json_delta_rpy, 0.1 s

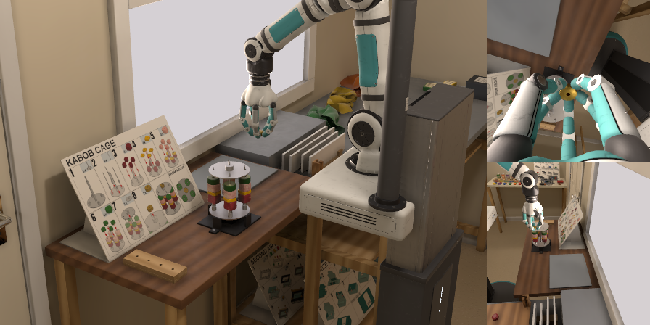R 452 -58 1107, -1 -1 -100, -81 59 0, 22, tips 0 -20 146, 19 -6 147, 11 15 147, -11 15 147, -19 -7 147. Base. Camera -640 1687 1918, 50 -76 -41, -84 -55 0

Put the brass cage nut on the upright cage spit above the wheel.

{"arm": {"position": {"x": 1.7, "y": 15.9, "z": -0.1}, "rotation": {"roll": 0.2, "pitch": 0.0, "yaw": 4.2}, "grip": 0.05}}
